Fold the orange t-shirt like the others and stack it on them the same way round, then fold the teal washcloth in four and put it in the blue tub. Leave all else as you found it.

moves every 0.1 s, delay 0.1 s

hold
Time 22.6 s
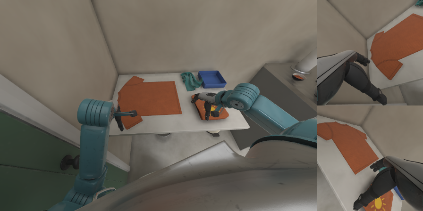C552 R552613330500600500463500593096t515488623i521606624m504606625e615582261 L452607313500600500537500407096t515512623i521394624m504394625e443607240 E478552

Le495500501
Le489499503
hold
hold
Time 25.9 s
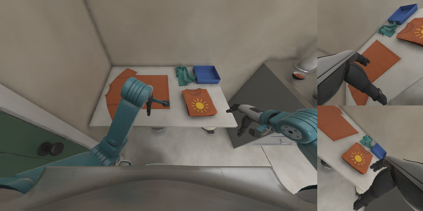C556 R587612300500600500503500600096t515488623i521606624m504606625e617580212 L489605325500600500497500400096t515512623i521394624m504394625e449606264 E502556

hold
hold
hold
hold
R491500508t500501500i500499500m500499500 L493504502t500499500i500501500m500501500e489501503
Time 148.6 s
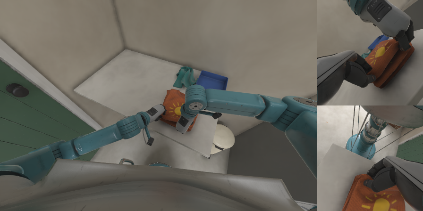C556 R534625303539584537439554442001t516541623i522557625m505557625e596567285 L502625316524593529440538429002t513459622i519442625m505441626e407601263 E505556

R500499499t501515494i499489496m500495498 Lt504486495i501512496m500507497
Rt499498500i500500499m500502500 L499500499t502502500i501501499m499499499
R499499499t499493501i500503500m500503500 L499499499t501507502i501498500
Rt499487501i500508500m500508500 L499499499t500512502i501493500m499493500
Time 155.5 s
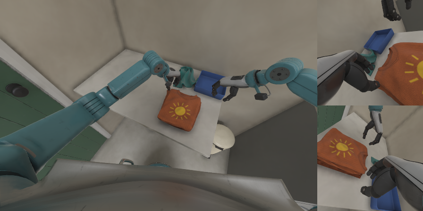C556 R574603332503600498433503574035t515522624i521572625m504572625e626554254 L517609356504600503425505434036t515479625i521428625m504427625e439580299 E505556

R503502511501510500500 L504501510
R502502510501510500500 L504501509500501500500
R502502510501510501500 L504500509
R502502509501509501500 L504500509
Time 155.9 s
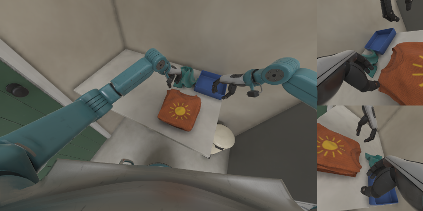C556 R575604337501600499447502585035t515522624i521572625m504572625e625556256 L520609360504600503424505435036t515479625i521428625m504427625e443577301 E505556

R501501508501508501500 L503501508500501500500
R500501507501507500500 L503500507
R500502507501506500500 L503500507
R500501504501504500500
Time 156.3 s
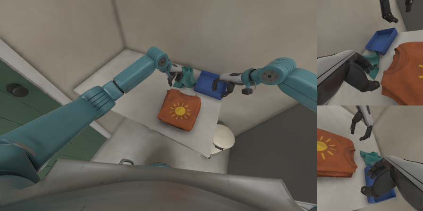C556 R575604340500600500456500590035t515522624i521572625m504572625e625556257 L521609363504600503424505436036t515479625i521428625m504427625e445575302 E505556

hold
R500500500
hold
B500501499
B503506494
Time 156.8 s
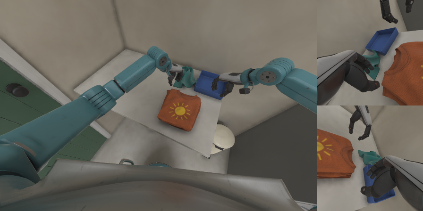C556 R575604341500600500458500591035t515522624i521572625m504572625e624557257 L521609364504600503424505436036t515479625i521428625m504427625e446575302 E505556

B508517484
B513529473
B518539463
B522547456
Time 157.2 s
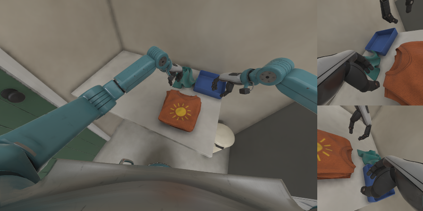C556 R575605341500600501458500591035t515522624i521572625m504572625e624557258 L521609364504600503424505436036t515479625i521428625m504427625e445575302 E505556

B525552450
B527555446
B528556445
B527555447
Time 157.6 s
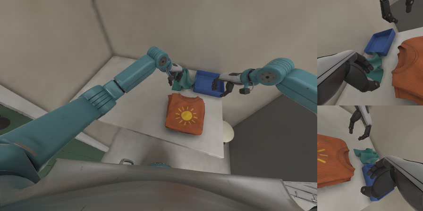C556 R575604341500600501458500591035t515522624i521572625m504572625e622557256 L521609364504600503424505436036t515479625i521428625m504427625e445575305 E505556

B525550451
R501500500 B521543458
B516535466
B511525476
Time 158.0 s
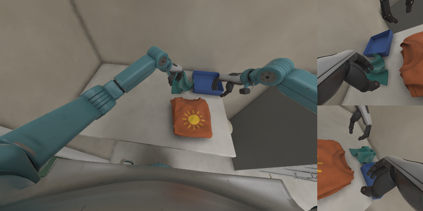C556 R576604340500600500458500591035t515522624i521572625m504572625e623557256 L521610364504600503424505436036t515479625i521428625m504427625e446575303 E505556

B506513487
hold
hold
hold
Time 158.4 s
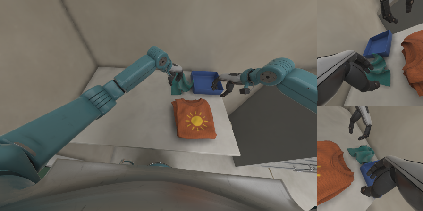C556 R576604341500600500458500591035t515522624i521572625m504572625e624557257 L521610364504600503424505436036t515479625i521428625m504427625e446575302 E505556

hold
hold
hold
hold
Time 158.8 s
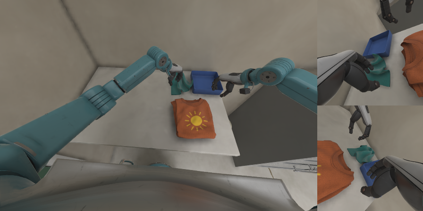C556 R576604341500600500458500591035t515522624i521572625m504572625e624557257 L521610364504600503424505436036t515479625i521428625m504427625e446575302 E505556

L502505502500497500500
L504510505500494500500
L506515506500491500500
L507518507501489500500
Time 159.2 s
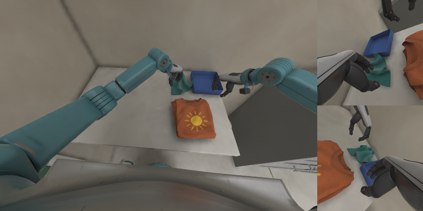C556 R576604341500600500458500591035t515522624i521572625m504572625e624557257 L522612365504600503426505433036t515479625i521428625m504427625e448575302 E505556

L506522506501488500500e510503496
L505523505501488499500e507501498
L504524503501489499500e505501498
L502525501501491500500e505501498
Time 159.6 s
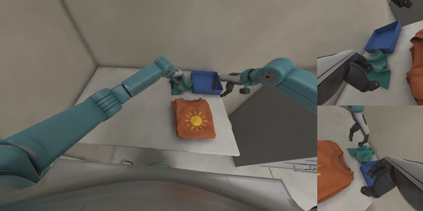C556 R576604341500600500458500591035t515522624i521572625m504572625e624557257 L525622368504600505440506420036t515479625i521428625m504427625e452576300 E505556

L501525500501495500500e503501499
L500523499500498500500e501500500
L500521498e501500500
L500517497e500499500
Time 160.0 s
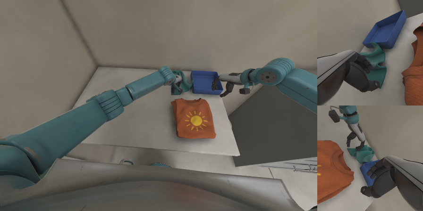C556 R576604341500600500458500591035t515522624i521572625m504572625e624557257 L525632367503600506446507416036t515479625i521428625m504427625e454576300 E505556

L500511498e500498501
L499506500e499497501
L500504500e500497502
L500503500e500497502
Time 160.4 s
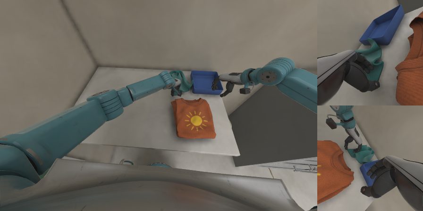C556 R576604341500600500458500591035t515522624i521572625m504572625e624557257 L525636367503600506446507416036t515479625i521428625m504427625e454575300 E505556

L500503500e500497501
Le500497501
L500502500
hold
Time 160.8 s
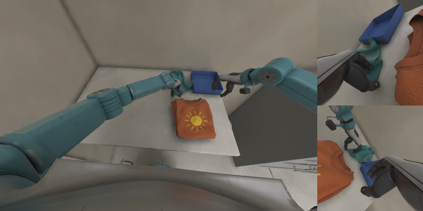C556 R576604341500600500458500591035t515522624i521572625m504572625e624557257 L525637367503600506446507416036t515479625i521428625m504427625e454574301 E505556

hold
L500502500501500499500t500498500i500502500m500502500
L500502500502500499500t501493499i500503500e497499501
L500502501t501485497i500508499m500504499e498497502
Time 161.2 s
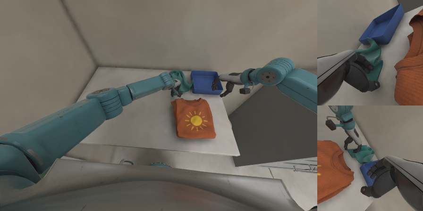C556 R576604341500600500458500591035t515522624i521572625m504572625e624557257 L525637367504600506446508416035t515479625i521429625m504428625e454574301 E505556

L500502502501500499500t502477494i499513497m500506498e499497502
L501502501501500499500t502473491i499517495m501509497
L500501500501500499500t502480492i499514495m501509498
L501500500501500499500t501489496i500509497
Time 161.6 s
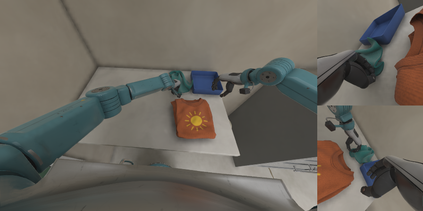C556 R576604341500600500458500591035t515522624i521572625m504572625e624557257 L525638368505600508446510416000t517453618i520443622m504436623e453573301 E505556

L501500501502500499500t501495499m500505500
Li500507498
L500500500502500499500t501494499i500508498m500503500
L500500501t501495499
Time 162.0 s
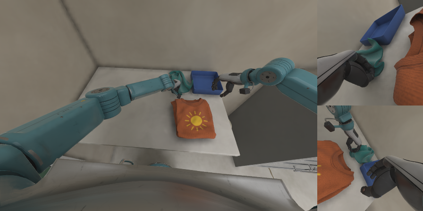C556 R576604341500600500458500591035t515522624i521572625m504572625e624557257 L526638368507599511446513417000t516451618i521443623m505442623e452574301 E505556

L500501501502500499500t501494498i499509497m500503500
L501500501503500498500t501494498i499509497
L501501500503500498500t501495499i499508498
Lt501497499i500507498
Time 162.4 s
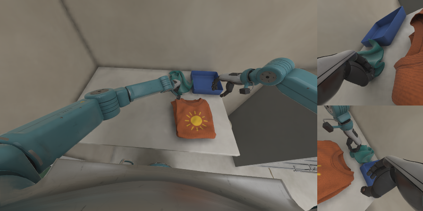C556 R576604341500600500458500591035t515522624i521572625m504572625e624557257 L526638368509599514447517417000t516451619i521443624m505444623e451575301 E505556

Lt501498500
Lt501501501i500505499m500500501
Lt501496499i499508497m500501500
Lt501495498m500502500
Lt502487494i499514494m500505498
Lt503483491i499516493m500506497
Lt503483491
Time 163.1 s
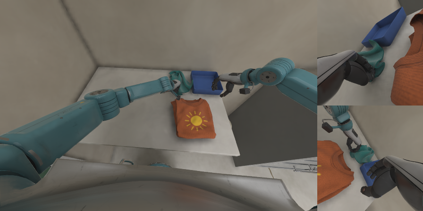C556 R576604341500600500458500591035t515522624i521572625m504572625e624557257 L526638368509598515447517417000t515452620i521445624m505446623e451575301 E505556

Lt504484492i498516493m500504498
L500500500
hold
Lt504485492i497517493m500504499
hold
Lt504484492i499518492
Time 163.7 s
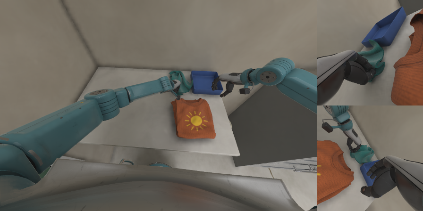C556 R576604341500600500458500591035t515522624i521572625m504572625e624557257 L526637368509598515447517417000t514449619i519444625m504448623e451575301 E505556

Li502520491m501505498
hold
Lt504484491
hold
L499500500m500505497
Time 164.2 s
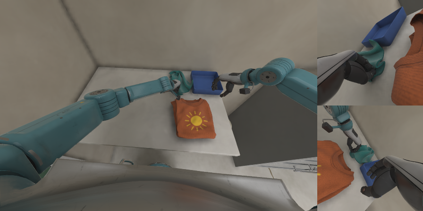C556 R576604341500600500458500591035t515522624i521572625m504572625e624557257 L526637368509598515447517417000t515448620i523446625m505448623e451575301 E505556

L498498500
L497495500
L497492499
L496492499
